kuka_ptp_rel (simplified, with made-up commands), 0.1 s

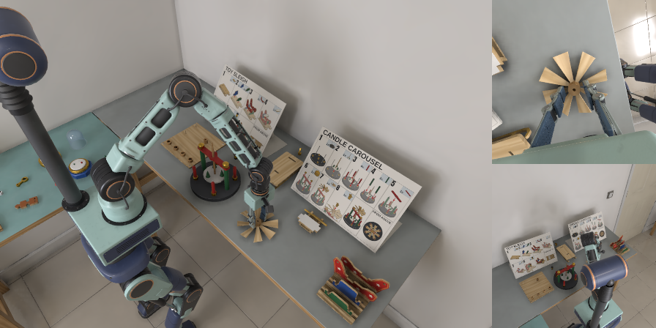R joints 9 45 -34 110 39 38 28, 407 -268 40, 0 0 -100, -100 8 0, 43. Torso joints 390. Base. Camera -142 -784 1148, 47 50 -73, 73 -68 0

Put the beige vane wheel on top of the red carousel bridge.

PTP_REL {A1 0.56, A2 -0.21, A3 0.37, A4 0.07, A5 0.25, A6 0.03, A7 -0.53}
GRIP(20.9)
